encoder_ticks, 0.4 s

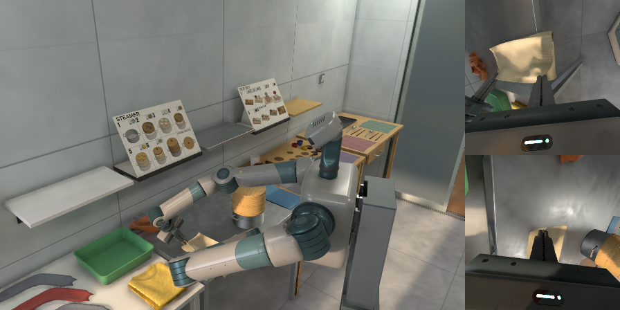R joints 80 -5 -123 38 95 -94 -116, 691 -135 29, -20 -53 -83, -28 -78 56, 2. L joints 65 12 -111 127 -160 93 12, 446 -54 29, 54 -20 -82, -77 27 -58, 2. Torso joints 762. Base. Camera -6 1148 1126, 31 -86 -40, -94 -34 1
2963,1991,649,2479,3124,982,728,2,2788,2181,786,3489,231,3106,2182,2,762,0,0,2048

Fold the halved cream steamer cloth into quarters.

2963,1991,649,2479,3124,981,728,16,2787,2181,786,3489,231,3104,2182,14,762,0,0,2048
